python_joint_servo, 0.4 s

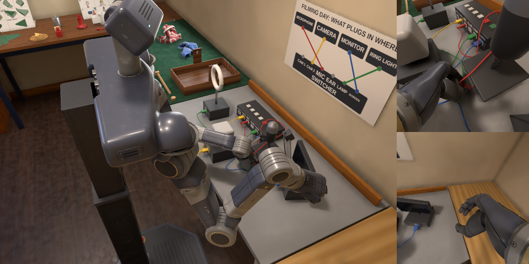R joints 43 32 -10 123 25 -111 30, 443 -330 317, 24 35 -90, 82 -57 0, 29, tips 15 25 124, 23 69 126, 6 69 125, -10 40 66, -21 39 60. L joints -17 24 -29 70 -23 -93 141, 505 41 31, 42 -21 -88, -6 -98 20, 0, tips 15 -37 124, 16 -59 125, 6 -44 66, -10 -41 58, -21 -40 53. Torso joints 686. Base. Camera -36 -707 1011, 26 70 -67, 93 -36 -1
right.servo_j([0.742, 0.556, -0.179, 2.147, 0.440, -1.937, 0.527])
right.gripper.move(0.029)
right.move_thumb(0.015, 0.025, 0.124)
right.move_index(0.023, 0.069, 0.126)
right.move_middle(0.006, 0.069, 0.125)
right.move_ring(-0.010, 0.040, 0.066)
right.move_little(-0.021, 0.039, 0.060)
left.servo_j([-0.303, 0.423, -0.511, 1.217, -0.397, -1.617, 2.462])
left.gripper.move(0.000)
left.move_thumb(0.015, -0.037, 0.124)
left.move_index(0.016, -0.059, 0.125)
left.move_middle(0.006, -0.044, 0.066)
left.move_ring(-0.010, -0.041, 0.058)
left.move_little(-0.021, -0.040, 0.053)
torso.move(0.686)
base.move(0.000, 0.000, 0.000)

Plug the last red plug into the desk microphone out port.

right.servo_j([0.742, 0.556, -0.180, 2.146, 0.440, -1.937, 0.526])
left.servo_j([-0.326, 0.475, -0.494, 1.161, -0.348, -1.669, 2.433])
left.move_thumb(0.016, -0.050, 0.119)
left.move_index(0.018, -0.047, 0.121)
left.move_middle(0.006, -0.044, 0.063)
left.move_ring(-0.010, -0.042, 0.057)
left.move_little(-0.021, -0.041, 0.051)
